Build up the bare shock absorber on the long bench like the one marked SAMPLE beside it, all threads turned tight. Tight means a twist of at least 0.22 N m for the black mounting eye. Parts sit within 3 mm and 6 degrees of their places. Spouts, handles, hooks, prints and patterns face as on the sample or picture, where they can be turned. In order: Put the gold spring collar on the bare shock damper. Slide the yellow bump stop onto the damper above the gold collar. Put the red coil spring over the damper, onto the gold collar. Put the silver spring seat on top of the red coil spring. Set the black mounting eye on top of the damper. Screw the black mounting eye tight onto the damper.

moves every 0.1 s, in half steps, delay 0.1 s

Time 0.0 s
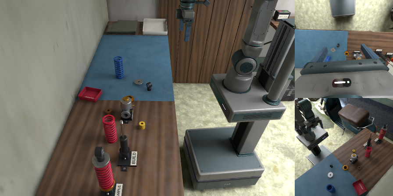C541 R545618501500600501509501400110e632563505

hold
B504500500
B515500500
B529500500
B543500500
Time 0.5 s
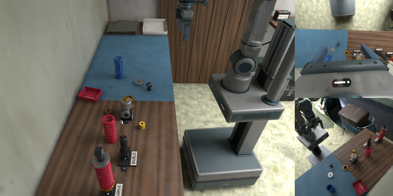C541 R539617501500600501509501400110e627563505

B553500500
B560500500
B562500500
B559500499
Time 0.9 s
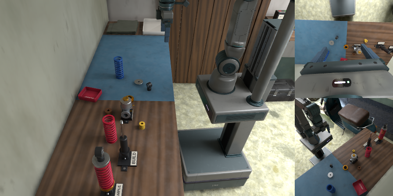C541 R514618499500600501509501400110e602563503

B553500499
B544500500
B532500500
B517500500
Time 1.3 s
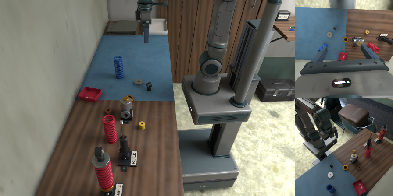C541 R495618497501600501509501400110e583563501

hold
hold
hold
hold
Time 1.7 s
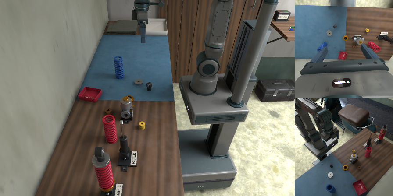C541 R494618497500600501509501400110e582563501

hold
hold
R492522498499504496500
R483548497501510490500
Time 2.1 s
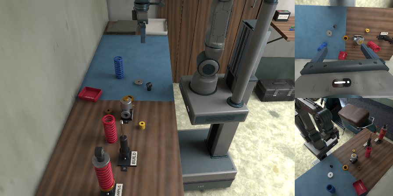C541 R494619497501600500507500400110e580563501

R472580495501518480500
R468602492499524474500
R467620491497532466500
R468626492495538460471
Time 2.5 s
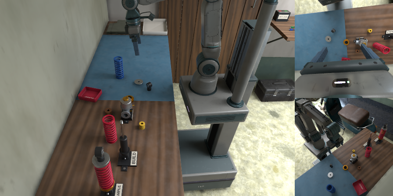C541 R488640496520598498490500401110e562565503

R468628492491540458500
R469630494488540457500
R471630496485542460500
R471630493482540462500
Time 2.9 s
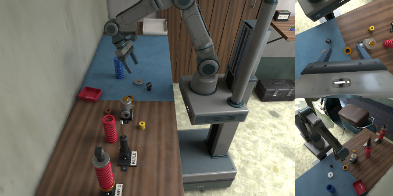C541 R481667494547586480461501408081e532577507

R472630495481538465500
R475626495480534470500
R481614496483528478500
R486596497487520485500
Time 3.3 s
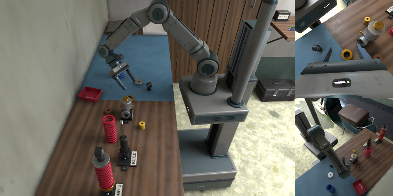C541 R476694493558569456439501421081e509597515

R492564498493510493500
R494536499
R500516500
R502508499
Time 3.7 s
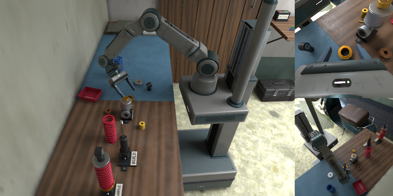C541 R474704492558566451436500423081e504604517

R500504500
hold
hold
hold
hold
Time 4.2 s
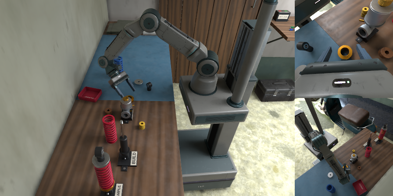C541 R474704492558566452436500423081e504605517

R499514498
R499528498
R499536498
R500536500
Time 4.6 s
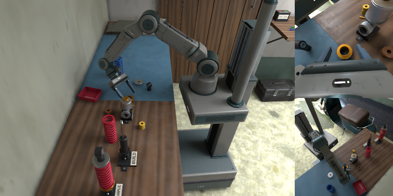C541 R474709492558566452436500423081e502608517

R500528500
R500518500
R500508500
hold
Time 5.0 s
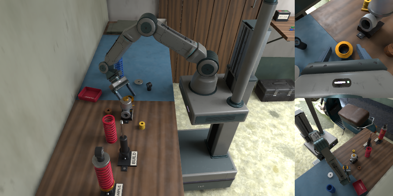C541 R474713492558566452436500423081e500610517

hold
R500500500500500500469
hold
hold
hold
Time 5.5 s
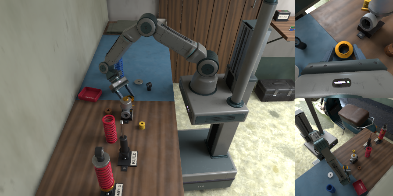C541 R474713492558566452436500423057e500610517

hold
R500500500500500500492
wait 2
R500478500500502500500
R501452497500504500500
R501422494500512500500
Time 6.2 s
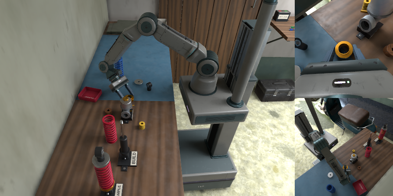C541 R474709492557566451435500424057e502607517

R501400487500522500500
R498388472500532500500
R499386452500538500500
R497396432497542499500
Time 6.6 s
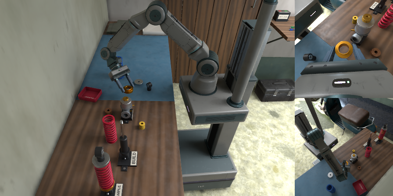C541 R474683484543567439418500443057e515591516

R497406417497546499500
R498416405498548501500
R498424397498550501500
R498432393498552501500
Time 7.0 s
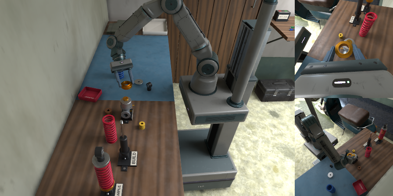C541 R474668466521566428404500471057e532577509

R497438391500554500500
R499444387500554500500
R499448385498552501500
R497452384498550501500
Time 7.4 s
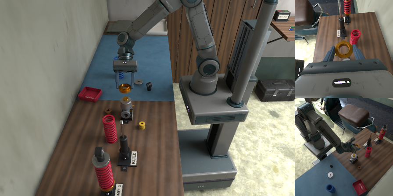C541 R474656442492566425401500510057e550568501

R497454381498550501500
R499458380500548500500
R498462383500546500500
R496470394499538503500
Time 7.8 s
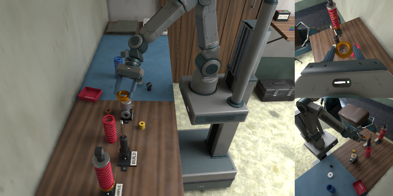C541 R474647417467566433410500544057e560565495

R497476406499530503500
R497480413500524500500
R497486417500522500500
R498494422498518501500
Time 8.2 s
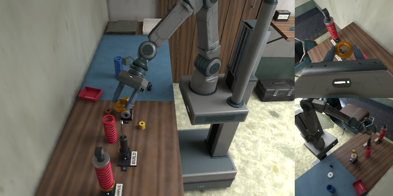C541 R474644398454566441421500561057e560567486

R500504447498510501500
R500512476
R500510493
R501508497
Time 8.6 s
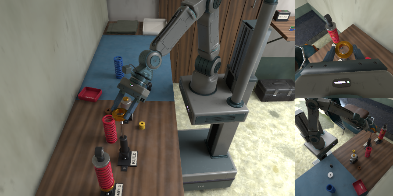C541 R474645391451566442423500564057e560568479

hold
hold
hold
R502500499
hold
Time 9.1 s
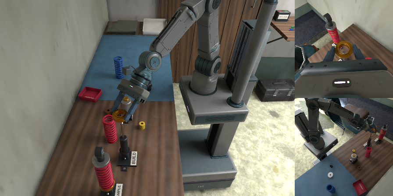C541 R474646390451566442423500564057e559568479

hold
hold
R503522501
R504548499
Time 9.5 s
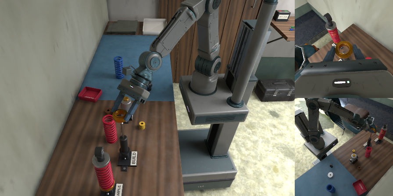C541 R475647390451566442423500564057e559568479

R502578499
R500596500
R500596500
R500582500e441526491
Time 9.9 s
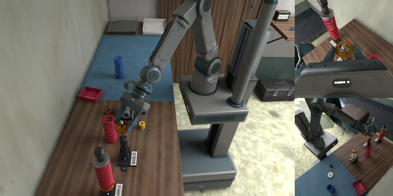C541 R475666390451566442424500564057e546573478

R503558501500500500500e463520489
R502538499e476514492
R499526503e481512496
R501526502e481512496
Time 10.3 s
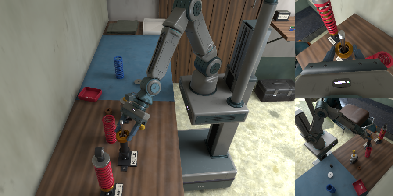C541 R475675390451565442424500564057e539576477

R500542500e470520491
R500562500e456530489
R500576500e447538485
R501578502e446542484
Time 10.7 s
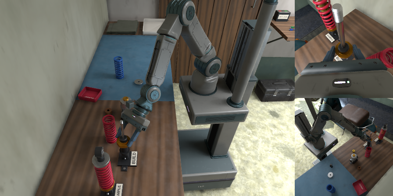C541 R475690390451565442424500565057e531582474

R501560502e459536486
R501538502501500502500e476524492
R501516502
R501508502502500499500
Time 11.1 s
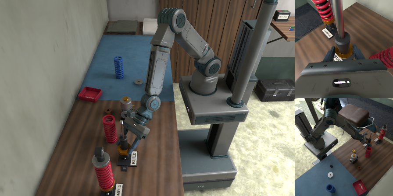C541 R475695390450564442424500565057e525588472

hold
hold
R501508502502500499519
hold
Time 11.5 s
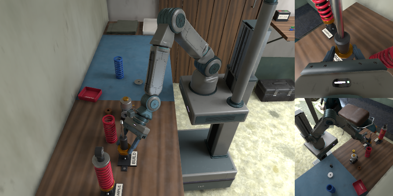C541 R475696390451565442424500565076e524588473

hold
hold
R502498503
R507490514
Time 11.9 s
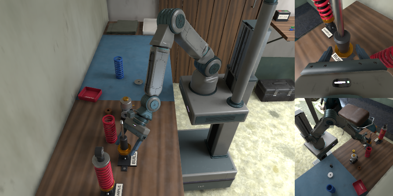C541 R475697390451566442424500565076e525588472

R517480532
R526478557507494496500
R533482577513486491500
R533490581524474482500
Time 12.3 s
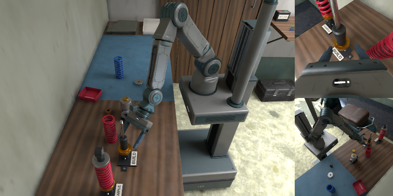C541 R480693401456570443421499561076e529581482

R531496578534462475478
R529500572539458476500
R527502569543456478500
R526506564545456481500
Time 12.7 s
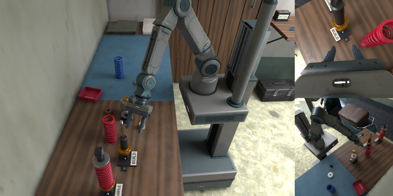C541 R486692417483588456406499535054e533577491

R524508564546456486500e504498488
R525512565547458490500e502500482
R524516568546460493500e502502477
R524526561541464496500
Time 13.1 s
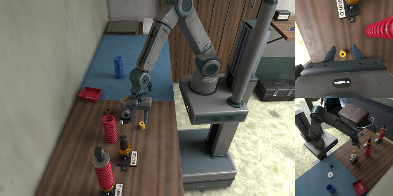C541 R491695431499599486400499505054e534577488

R519532553531472499500
R512530533517486500500
R505522514507496500500
R501514502
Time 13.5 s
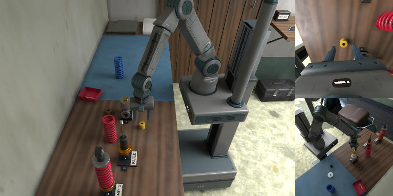C541 R494701439500600500400500492054e533578484

R500508500
R500504500
hold
hold
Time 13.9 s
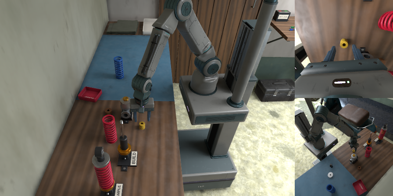C541 R494702439500600501400500492054e532579484

hold
hold
R500512500
R500526500
R500536500
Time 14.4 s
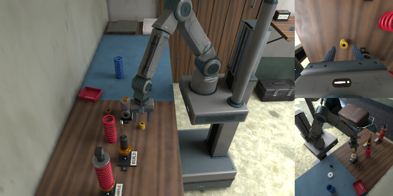C541 R494706439500600501400500492054e531580483

R500536500
R498526501
R500516500
R500508500
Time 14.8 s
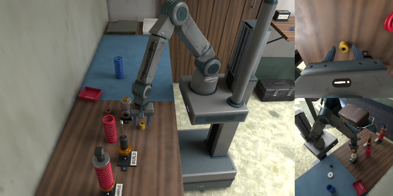C541 R493711439500600500400500492054e527583480

hold
hold
R501498502500500500469
hold
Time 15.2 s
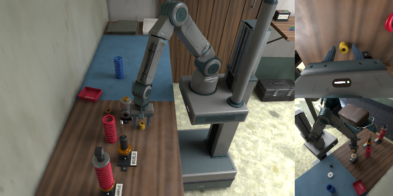C541 R493711439500600500400500492048e527583480

R500500500
hold
hold
R500500500500500500493
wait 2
R499480498
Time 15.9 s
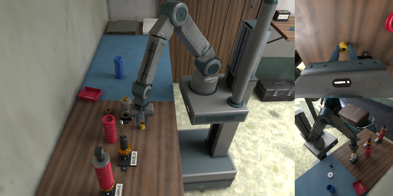C541 R493711439500600501400500492029e527583480

R499456496500496500500
R495428486500488500500e528474527
R492410477500478500500
R485398464499468498500
